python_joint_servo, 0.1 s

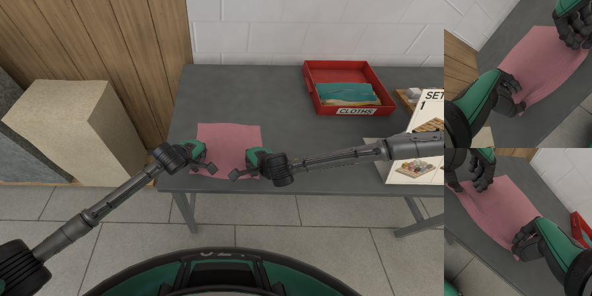R joints 74 38 -123 105 12 -51 100, 416 -98 15, 2 0 -100, 98 19 2, 3, tips 15 36 124, 21 53 125, 4 55 125, -13 49 122, -28 51 109. L joints 14 28 -45 99 9 -54 32, 441 79 16, 3 0 -100, -95 31 -3, 28, tips 15 -25 124, 21 -69 125, 4 -68 125, -12 -69 122, -28 -70 109. Torso joints 393. Base. Head 0 54. Camera 78 0 622, 58 0 -82, 0 -100 0
right.servo_j([1.292, 0.661, -2.147, 1.829, 0.216, -0.885, 1.752])
right.gripper.move(0.003)
right.move_thumb(0.015, 0.036, 0.124)
right.move_index(0.021, 0.053, 0.125)
right.move_middle(0.004, 0.055, 0.125)
right.move_ring(-0.013, 0.049, 0.122)
right.move_little(-0.028, 0.051, 0.109)
left.servo_j([0.237, 0.489, -0.779, 1.729, 0.161, -0.949, 0.559])
left.gripper.move(0.028)
left.move_thumb(0.015, -0.025, 0.124)
left.move_index(0.021, -0.069, 0.125)
left.move_middle(0.004, -0.068, 0.125)
left.move_ring(-0.012, -0.069, 0.122)
left.move_little(-0.028, -0.070, 0.109)
torso.move(0.393)
base.move(0.000, 0.000, 0.000)
head.move(-0.001, 0.942)

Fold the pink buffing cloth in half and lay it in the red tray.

right.servo_j([1.286, 0.659, -2.148, 1.820, 0.210, -0.882, 1.755])
right.gripper.move(0.004)
right.move_index(0.021, 0.054, 0.125)
right.move_ring(-0.013, 0.050, 0.122)
right.move_little(-0.028, 0.050, 0.109)
left.servo_j([0.240, 0.485, -0.780, 1.717, 0.161, -0.943, 0.557])
left.move_little(-0.028, -0.071, 0.109)
head.move(-0.004, 0.940)
